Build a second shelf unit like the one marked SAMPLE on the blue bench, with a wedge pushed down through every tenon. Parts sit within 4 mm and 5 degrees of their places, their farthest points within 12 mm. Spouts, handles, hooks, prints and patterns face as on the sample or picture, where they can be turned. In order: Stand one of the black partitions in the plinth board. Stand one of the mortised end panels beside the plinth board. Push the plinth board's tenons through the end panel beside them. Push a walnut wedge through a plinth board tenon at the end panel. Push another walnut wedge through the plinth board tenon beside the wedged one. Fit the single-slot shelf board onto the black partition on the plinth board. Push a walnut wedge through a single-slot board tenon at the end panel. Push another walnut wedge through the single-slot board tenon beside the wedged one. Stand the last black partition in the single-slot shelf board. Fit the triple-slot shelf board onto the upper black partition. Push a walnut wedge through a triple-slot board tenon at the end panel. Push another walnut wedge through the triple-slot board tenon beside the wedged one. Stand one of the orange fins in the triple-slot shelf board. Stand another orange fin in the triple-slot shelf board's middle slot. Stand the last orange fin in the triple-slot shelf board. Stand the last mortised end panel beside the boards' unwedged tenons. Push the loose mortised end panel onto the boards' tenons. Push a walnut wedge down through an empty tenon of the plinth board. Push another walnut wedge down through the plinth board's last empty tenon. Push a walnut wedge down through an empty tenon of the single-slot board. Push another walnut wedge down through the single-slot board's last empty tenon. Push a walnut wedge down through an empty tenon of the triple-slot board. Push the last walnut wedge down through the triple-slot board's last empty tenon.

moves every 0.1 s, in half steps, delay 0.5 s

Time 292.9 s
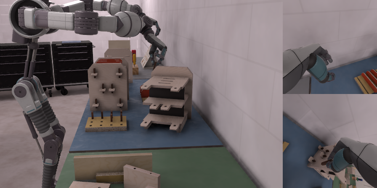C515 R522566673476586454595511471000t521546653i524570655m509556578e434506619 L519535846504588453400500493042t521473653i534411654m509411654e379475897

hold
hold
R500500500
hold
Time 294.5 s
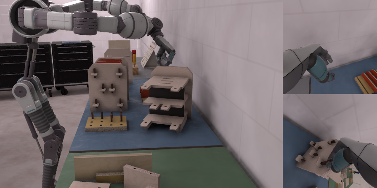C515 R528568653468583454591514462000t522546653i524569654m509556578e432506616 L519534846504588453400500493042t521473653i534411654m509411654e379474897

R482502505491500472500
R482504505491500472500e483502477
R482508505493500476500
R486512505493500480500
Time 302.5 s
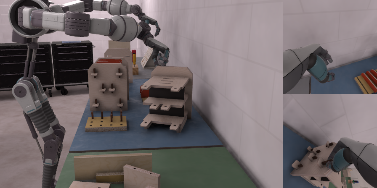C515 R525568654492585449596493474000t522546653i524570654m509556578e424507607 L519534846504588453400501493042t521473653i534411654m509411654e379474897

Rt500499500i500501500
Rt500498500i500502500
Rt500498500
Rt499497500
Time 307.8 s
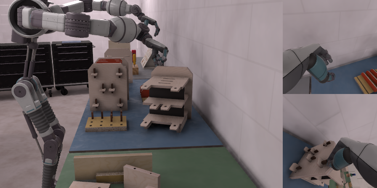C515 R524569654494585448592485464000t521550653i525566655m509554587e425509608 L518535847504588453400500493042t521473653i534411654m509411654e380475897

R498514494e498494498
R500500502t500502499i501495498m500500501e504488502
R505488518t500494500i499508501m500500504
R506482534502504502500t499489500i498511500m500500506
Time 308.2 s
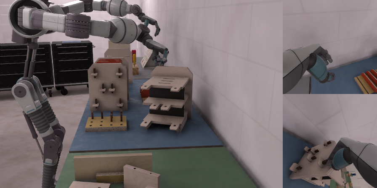C515 R524569653494585449592485464000t522551653i525566656m509554587e425510608 L518534846504588453400501493042t521473653i534411654m509411654e380475897

R504492546502510502500t500490500
R500512546502516502500
R498526534500514502500i500502499
R501520520500510502500
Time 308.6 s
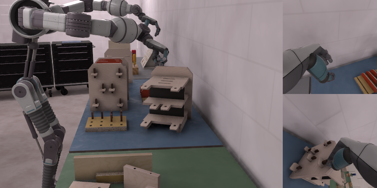C515 R525569654493585449592486464000t521550653i525566655m509554588e426508608 L519534846504588453400501493042t521473653i534411654m509411654e380475897

R500512508
R498508502500502500500
hold
hold
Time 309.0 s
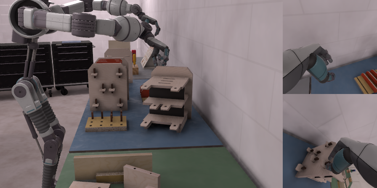C515 R525568662488586451589488457005t521539653i523577655m509554593e431509614 L518534846504588453400501493042t521473653i534411654m509411654e379474897

hold
hold
hold
R500506498
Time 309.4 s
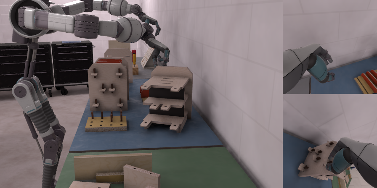C515 R525570664486586451588488454006t521539653i524577655m509554593e433510617 L519534846504588453400501493042t521473653i534411654m509411654e379474897

R500506500
R500506500
hold
hold
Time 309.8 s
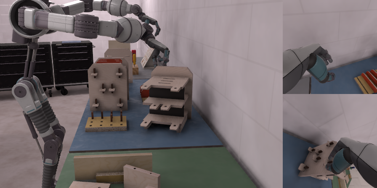C515 R525570664487586451588488454006t521539653i524577655m509554593e433510617 L519534846504588453400501493042t521473653i534411654m509411654e379474897

Rt500499500i500501500
Rt500492502i500511503m499501507
Rt499475503i502527503m498505528
Rt500461501i506539501m497542555
Rt501459497i509534498m501570551
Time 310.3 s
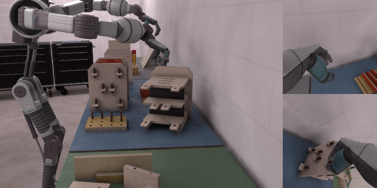C515 R525570664487586451588488454006t521539653i524577655m509554593e433510617 L519534846504588453400501493042t521473653i534411654m509411654e379474897

Rt501471496i506525496m502566528
Rt500484497i505514497m502534505
Ri502507498m501514499
hold
Rt500505501i500499500m500499500
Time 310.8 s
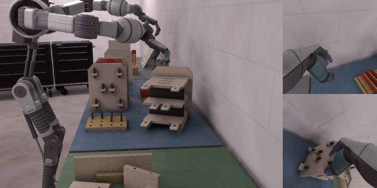C515 R525570664486586451588488454046t521516656i526604658m507562626e433511617 L519534846504588453400501493042t521473653i534411654m509411654e379475897

R499510514500506502500t500509501i500495500m500493500
R498520532502516502500t500511501i500493500m500489500e522508537
R495534554504526502500t500511500i501493499m500489500e537518562
R494538570504534502500t500510500i501494498m500489500
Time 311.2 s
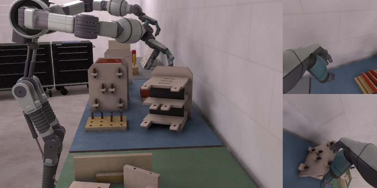C515 R525570664486586451588488454119t521487652i533629654m509627654e433511617 L519534846504588453400501493042t521473653i534411654m509411654e379475897

R492546580504538504500t500510500i500494499m500489500
R494540582502540504500t500511500i500492500m500489500e545518598
R492536582502540504500t500511500i500490500m500489500e545482602
R492530582504540502500t500511500i500489500m500489500e545458602
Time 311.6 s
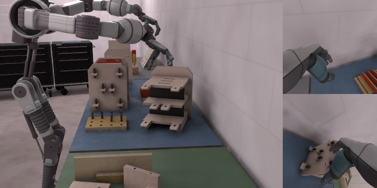C515 R525572667483586452586489450106t521495653i533622656m509622654e435512621 L518534846504588453400501493042t521473653i534411654m509411654e379474897

R492530580504540502500t500510500i500490500m500489500e539460602
R492534578504540502500t500509500i500490500m500489500e531472604
R492540580504538504500t500509500i500489500m500489500e525484607
R492548580506538504500t500509500i500489500m500489500e518492609
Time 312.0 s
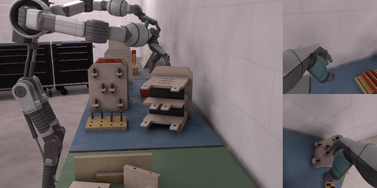C515 R523580682470587461571492430082t521508653i534613654m509608654e444517638 L519534846504588453400500493042t521473653i534411654m509411654e379474897

R490566578506538504500t500509500i500489500m500489500e514512613
R490572576504540502500t500509500i500489500m500490500e505540606
R492570570504534500500t500509500i500489500m500495500e497558596
R491568556502528500500t500503500i500495500m500497500e492562582
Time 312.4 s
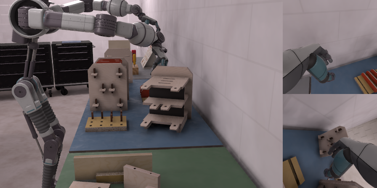C515 R520587698459587473548495412055t521521653i534599655m509594654e452510659 L519535846504588453400500493042t521473653i534411654m509411654e380475897

R496554536502518500500t500503500i500496500e491546560
R497540518502510500500t500500499i500499500
R498522506t500505499i500497499m500497499
R500508500t500501500i500499500m501500500
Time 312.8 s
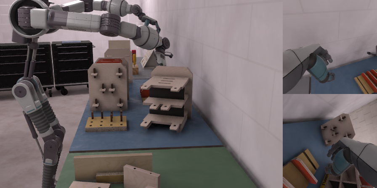C515 R519599715451586488522499402031t521531653i534585655m509580654e455512681 L519534846504588453400501493042t521473653i534411654m509411654e379474897

Rt500502500i500499500m500499500
Rt501507498i499496499m500497499
Rt500500501i500500501m500501500
Rt500499501i500501501
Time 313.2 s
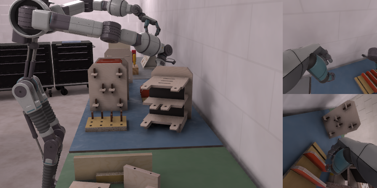C515 R517610724449586496508500400021t521536653i534578655m509577654e453523694 L519535846504588453400500493042t521473653i534411654m509411654e380474897

Rt499497501
hold
hold
hold
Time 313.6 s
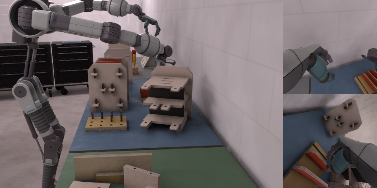C515 R517611724450586497507500400015t522540652i533576654m509576654e453523695 L519534846504588453400501493042t521473653i534411654m509411654e379474897

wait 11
R500498500
R500496500
R500496500
hold
hold
R500516500
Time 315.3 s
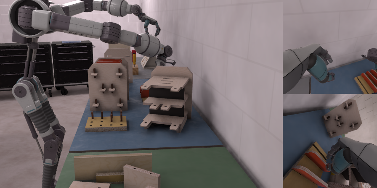C515 R517611724450586497507500400018t521539653i534577655m509577654e453523695 L519534846504588453400501493042t521473653i534411654m509411654e379474897

R498530500
R498542502
R498540502
R498532502
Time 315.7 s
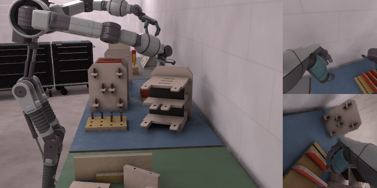C515 R517611724450586497507500400018t521539653i534577655m509577654e453523694 L519534846504588453400501493042t521473653i534411654m509411654e379474897

R498522500
R500512500
hold
hold
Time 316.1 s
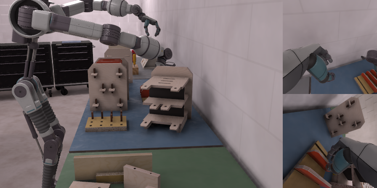C515 R517617724450586497507500400018t521539653i534577655m509577654e452526696 L519534846504588453400500493042t521473653i534411654m509411654e380474897

Rt500501500i500496499m500499500
Rt500505500i500493499m500496500
hold
Rt500504500i500495500m500495500
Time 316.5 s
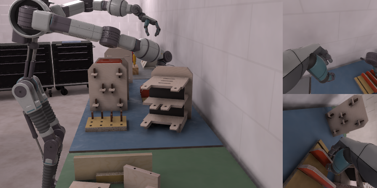C515 R517621724450586497507500400018t521539653i534577655m509577654e451530699 L519534846504588453400501493042t521473653i534411654m509411654e379474897

Rt500504500i500496500m500495500
Rt500499500i500501500m500495500
Rm500495500
Rt500505498i499497499m500499499
Rt501512497i499494498m499499498
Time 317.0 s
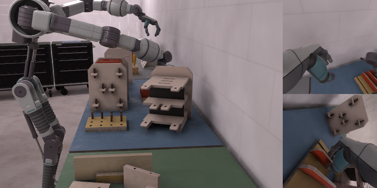C515 R517621724450586497507500400010t521542653i534571654m509574654e451530699 L519534846504588453400501493042t521473653i534411654m509411654e379474897

Rt501516496i499492498m499497498
Rt502515496m499494498
Ri499492498m500494497
Rm500493497
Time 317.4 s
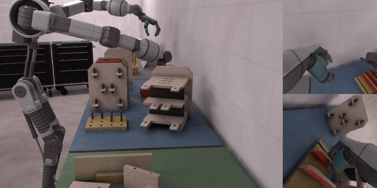C515 R517621724450586497507500400008t521542653i534571655m509569655e451530699 L519534846504588453400501493042t521473653i534411654m509411654e379474897

Ri498492497
Rm499494497
hold
R500488500
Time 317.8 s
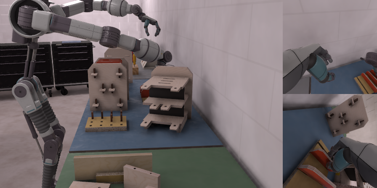C515 R517621724450586497507500400004t521545653i534569655m509571654e451530699 L519534846504588453400501493042t521473653i534411654m509411654e380474897

R500466500
R502442496500496500500e514458471
R502428492500488502500e514446461
R501418482500478504500e515436451
R501410476500470506500e513432441
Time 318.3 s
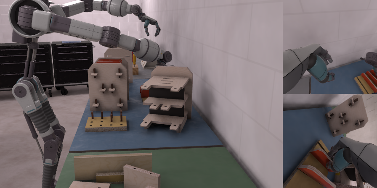C515 R517621724450586497507500400004t521545653i534569655m509570654e451530699 L519534846504588453400501493042t521473653i534411654m509411654e379474897

R506404468500464506500e511414440
R506408466500460508500e507400448
R504412462500460508500e502388456
R504416462500462506500e496398454
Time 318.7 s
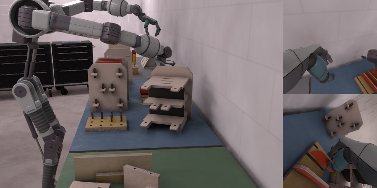C515 R517611723450586494511500401004t521545653i534569655m509570654e453522693 L519534846504588453400501493042t521473653i534411654m509411654e379474897

R504420458500462506500e493414446
R502426456500462506500e489428439
R504428452500462506500
R507428450500462506500
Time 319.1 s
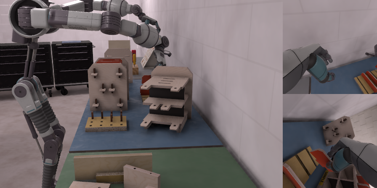C515 R518593717450584482535501406004t521545653i534569655m509570654e456506682 L519534846504588453400500493042t521473653i534411654m509411654e380474897

R505434448500462506500
R503440448500460508500
R503442444500460506500e470446430
R505446442500462506500e466454426
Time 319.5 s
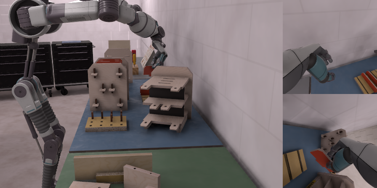C515 R519577708453582468559502419004t521545653i534569655m509570654e454487671 L519535846503588453400500493042t521473653i534411654m509411654e380475897

R503450438500462506500e464470418
R503458436502462506500e460480412
R503460432500462506500e454476414
R506458430500462506500e450472417
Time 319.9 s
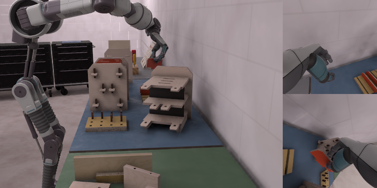C515 R520563697460580456579505438004t521545653i534569655m509570654e450476657 L519534846504588453400500493042t521473653i534411654m509411654e380475897

R504466430500460506500
R504472428502460506500
R504474426500462506500
R504476426500462506500e440498419
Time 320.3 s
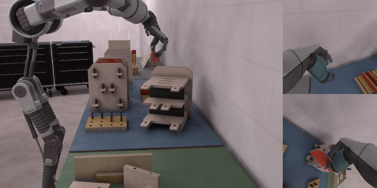C515 R521553685470579446592509462004t521545653i534569655m509570654e442469641 L519535846504588453400500493042t521473653i534411654m509411654e380475897

R504482426500462506500e438502421
R504486426502462504500e436508423
R504490428502462504500e436512427
R504490428500460506500
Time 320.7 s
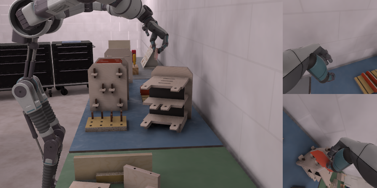C515 R522546671483578439599513489004t521545653i534569655m509570654e432465624 L519535846504588453400500493042t521473653i534411654m509411654e380475897

R502496430500460506500
R504502428500460506500t501513496i498491497m500495498
R504504430502462506500e443548441
R504508428500462506500
